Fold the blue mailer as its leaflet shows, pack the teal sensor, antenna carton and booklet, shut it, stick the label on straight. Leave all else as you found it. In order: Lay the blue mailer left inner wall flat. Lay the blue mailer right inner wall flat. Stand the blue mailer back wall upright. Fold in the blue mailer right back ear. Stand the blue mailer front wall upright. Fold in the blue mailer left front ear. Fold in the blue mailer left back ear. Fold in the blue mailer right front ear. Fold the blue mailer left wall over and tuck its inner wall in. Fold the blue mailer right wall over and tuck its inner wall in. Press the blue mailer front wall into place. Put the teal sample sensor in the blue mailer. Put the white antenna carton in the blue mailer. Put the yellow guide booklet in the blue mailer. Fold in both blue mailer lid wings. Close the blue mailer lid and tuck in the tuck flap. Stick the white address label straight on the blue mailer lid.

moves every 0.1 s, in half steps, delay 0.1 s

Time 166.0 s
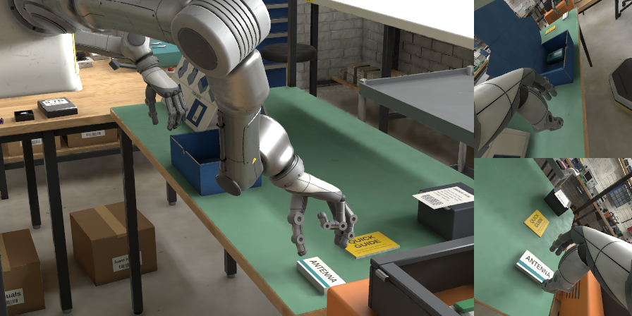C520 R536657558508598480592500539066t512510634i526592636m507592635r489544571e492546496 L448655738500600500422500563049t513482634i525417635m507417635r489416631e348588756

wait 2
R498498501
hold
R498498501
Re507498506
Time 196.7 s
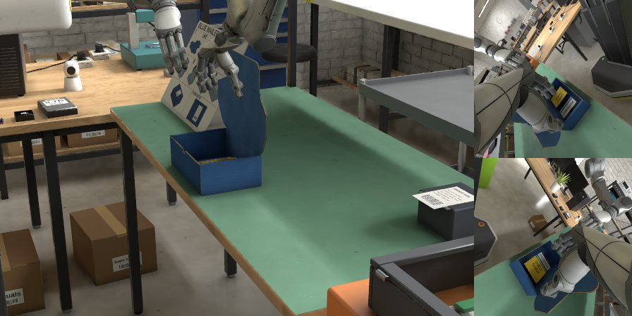C520 R490611656513598516428498569081t511502634i525599635m506599635r489598631e522505570 L459612727522597498493503600059t512487634i525412635m506412635r488411631e365560760

R518504496507478491500t501504500i500495500m500495500 L541496491505542490500t500501500i501500500m500499500r501500500
R522506500507480491500t501504500i500495500m500495500r500496500 L548500491503534490500t500503500i500497500m500497500r501497500
R527508505506482493500t501504500 L559502491502524493500r500498500
R546510526503488497500t501504500 L571504495503514497500e584518486
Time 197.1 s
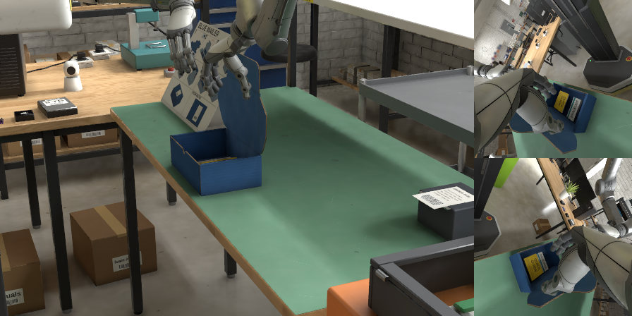C520 R495612657515596523418499558070t511506634i525593635m506593635r489593631e522508568 L469612726528596493521501598063t512488634i525410636m507409635r489409631e378563760

R566512552501494497500t500509500i500495500m500497500 L578508498e587518480
R558510553t500501500i500499500m500499500 L561508498
R529502527t500501500i500501500 L528504500
Rt500498500
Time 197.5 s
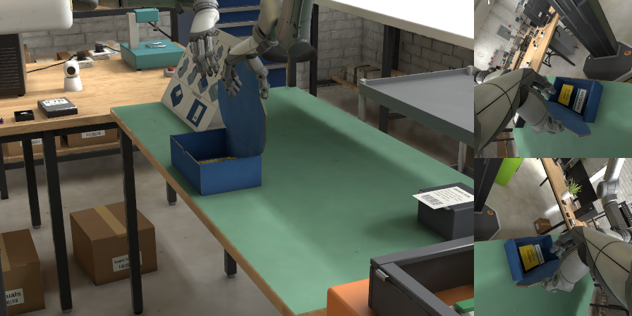C520 R507615666515596524416500554063t512511634i525590635m506591635r489593631e522512575 L483615726528596493525500597065t512489634i525408636m507408635r488408631e395566756

Ri500501500
L495494493
hold
R502502499
